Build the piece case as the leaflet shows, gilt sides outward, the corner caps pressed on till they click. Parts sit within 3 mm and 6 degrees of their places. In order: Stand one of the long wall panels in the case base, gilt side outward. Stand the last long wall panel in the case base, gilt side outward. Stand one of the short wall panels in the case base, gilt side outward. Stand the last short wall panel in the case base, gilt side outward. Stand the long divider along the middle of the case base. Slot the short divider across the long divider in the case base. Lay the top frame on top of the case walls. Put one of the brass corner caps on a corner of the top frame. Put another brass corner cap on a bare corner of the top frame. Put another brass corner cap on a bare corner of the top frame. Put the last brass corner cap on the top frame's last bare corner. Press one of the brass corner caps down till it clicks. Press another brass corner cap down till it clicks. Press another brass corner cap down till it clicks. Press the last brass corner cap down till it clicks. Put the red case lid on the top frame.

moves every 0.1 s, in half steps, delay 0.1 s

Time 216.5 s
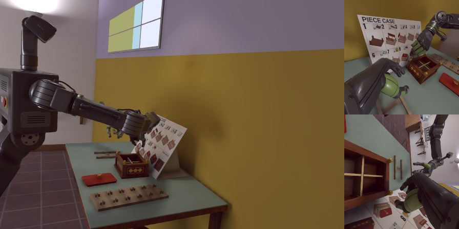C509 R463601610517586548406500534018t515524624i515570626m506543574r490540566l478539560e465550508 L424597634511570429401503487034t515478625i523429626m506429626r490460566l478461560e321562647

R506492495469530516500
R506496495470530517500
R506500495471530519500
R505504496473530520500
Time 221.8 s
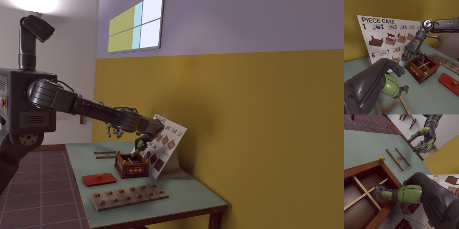C509 R465616608499600504431497572000t585524602i520535572m506536570r490540566l478539560e459551524 L423597634511570429401503487034t515478625i523429626m506429626r490460566l478461560e322562647

R501544494t506501494i501504500m499502505
Rt506501493i501502499m500502504
Rt506501493i500499500m500502503
Rt506501493i500497500m501502503
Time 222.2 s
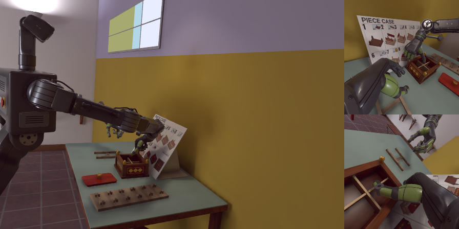C509 R465616608499600504431496572000t594526592i521539569m505536570r490540566l478539560e459551524 L423597634512570429401503487034t515478625i523429626m506429626r490460566l478461560e322562647

Rt505502494i499496500m501502504
Rt505503493i499496500m501502505
R502536490t505503493i500497501m501502506
R502526490t505503493i501498503m500502507
